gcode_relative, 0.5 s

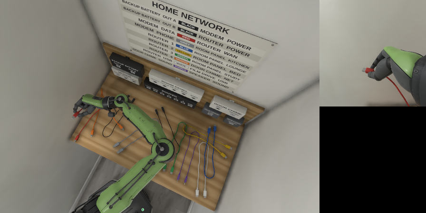R 488 -300 1109, 8 86 -51, 89 17 43, 3, tips 16 34 124, 16 60 125, 6 45 63, -10 43 55. Base. Camera 31 -439 2063, 25 -18 -95, -60 -80 -1

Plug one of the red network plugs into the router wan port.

G91 G1 X0.0 Y0.0 Z0.0 A0.0 B0.0 C0.0 S0.0
M100 (base) 0.0 0.0 2.2
